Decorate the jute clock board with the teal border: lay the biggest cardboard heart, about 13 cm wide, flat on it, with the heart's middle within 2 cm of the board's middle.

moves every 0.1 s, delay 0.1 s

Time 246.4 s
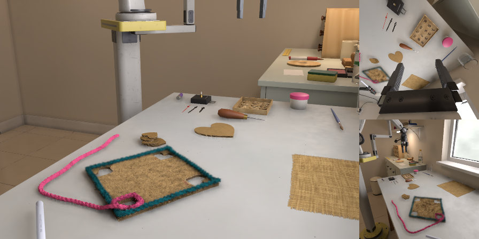C518 R550513525500600500591500542068

hold
R498503496500501500500
R494508489500503500500
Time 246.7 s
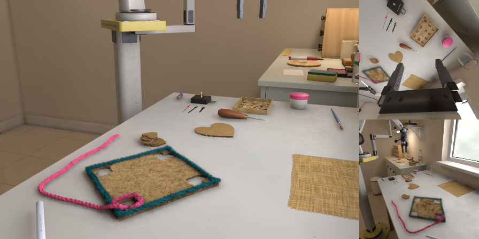C518 R550513525500600500591500541068

R489515480500505500500
R485522473500506500500
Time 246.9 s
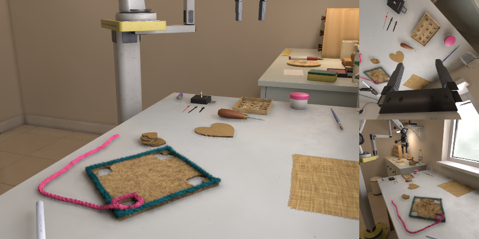C518 R548516521500600500593500538068

R482528468500507500500
R480532465500509500500
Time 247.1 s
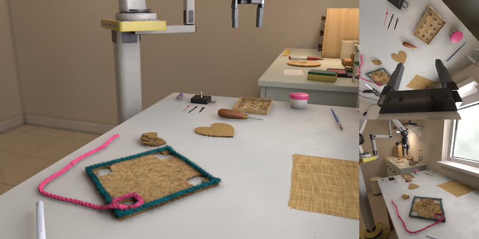C518 R544522514500600500594500533068

R480535464500509500500
R481536464500509500500
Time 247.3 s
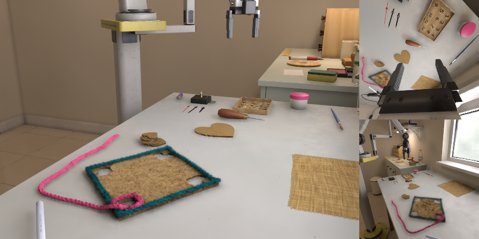C518 R540530506500600501596500526068

R482537465499509500500
R482539467499509500500
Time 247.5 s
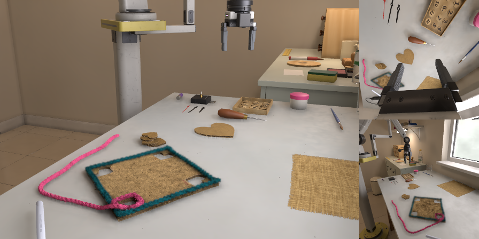C518 R536538499500600500598500520068

R483541470500509500500
R484543472500509500500
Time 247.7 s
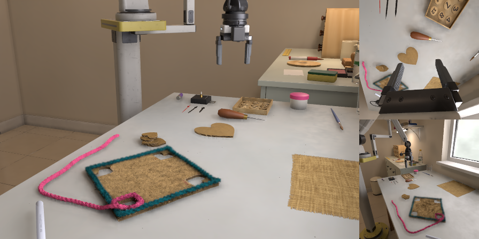C518 R532547492500600501599500513068

R486545474499509500500
R488547477499509500500
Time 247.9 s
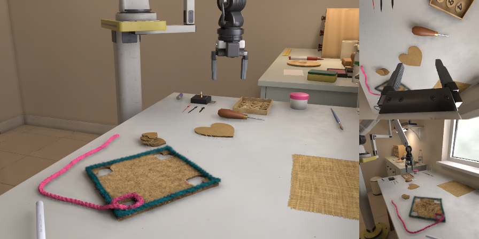C518 R529556486500600500600500506068

R491544483500508500500
R494538489500507500500
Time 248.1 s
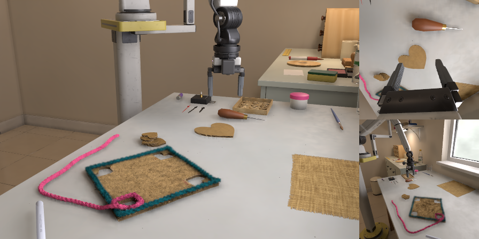C518 R527566482500600500600500500068

R497528494
R499517498499502500500
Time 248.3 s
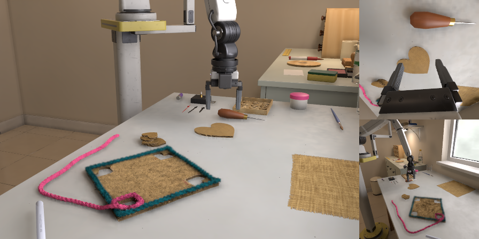C518 R526573481500600500600500497068

R499508500
R500503500500500500500
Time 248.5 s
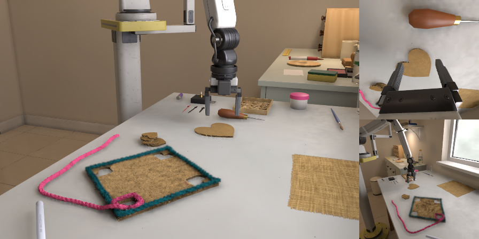C518 R526575481500600500600500496068

hold
hold
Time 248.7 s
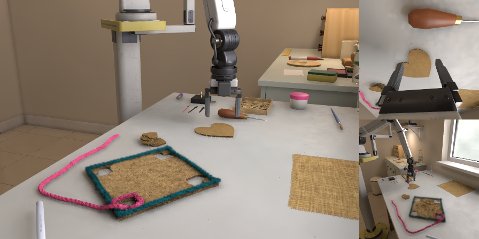C518 R526575481500600500600500496068

R500501500
R500507499
R499513499
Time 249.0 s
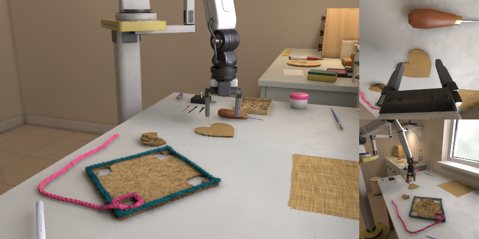C518 R526575481500600500600500496068

R499514499500499500500
R499512499
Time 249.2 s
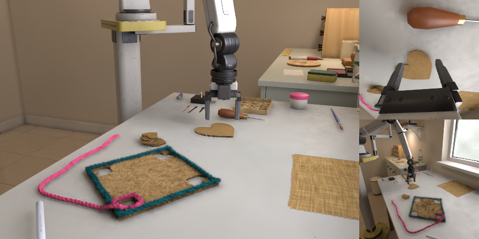C518 R526579481500600500600500496068

R500509500
R500507500
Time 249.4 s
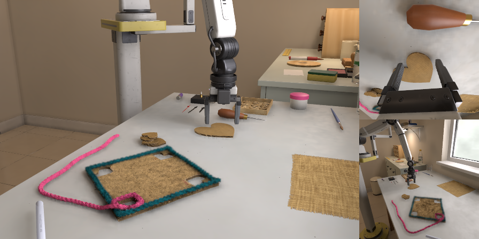C518 R526581480500600500600500497068

hold
R500501500
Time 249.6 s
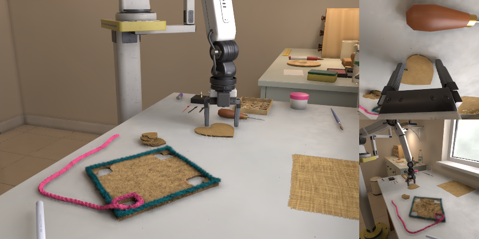C518 R526582480500600500600500497068

hold
hold
R500500500500500500496
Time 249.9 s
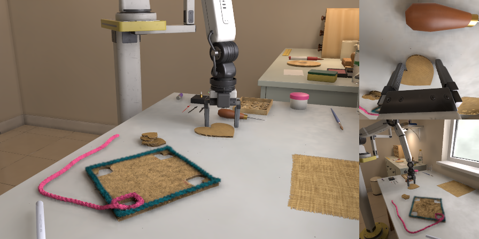C518 R526582480500600500600500497068

hold
R500501500
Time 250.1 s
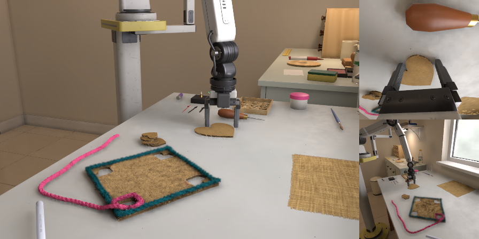C518 R526582480500600500600500497064

hold
R500500500500500500489
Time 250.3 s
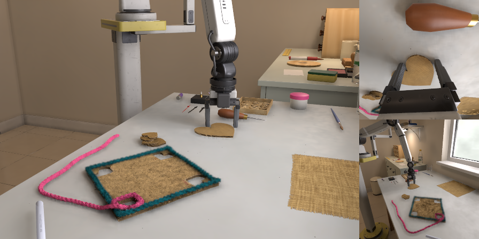C518 R526582480500600500600500497064

hold
hold
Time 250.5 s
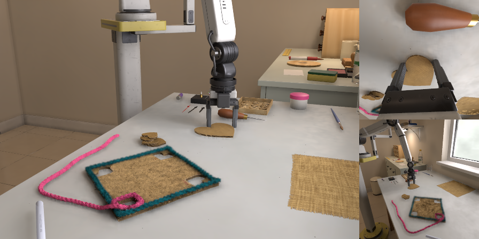C518 R526582480500600500600500497057

hold
R500497500500500500494
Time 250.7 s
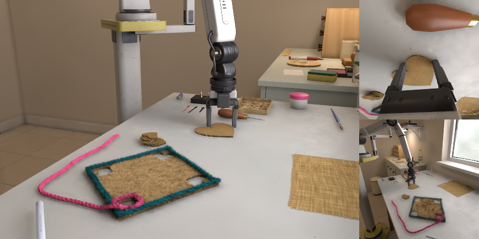C518 R526582480500600500600500497057

R500491499
R497483494
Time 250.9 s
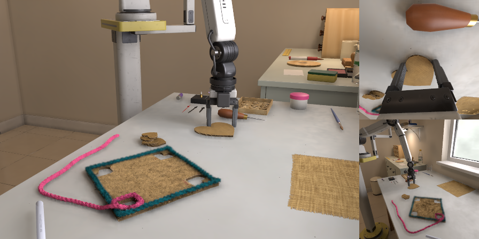C518 R526581480500600500600500497057

R492475487
R487471478
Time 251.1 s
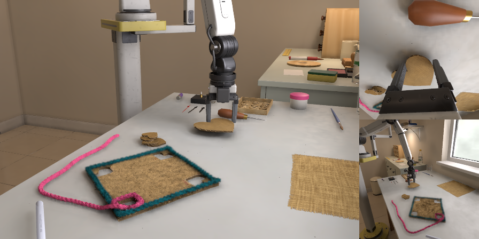C518 R524576478500600500600500497057

R481472468
R477477461
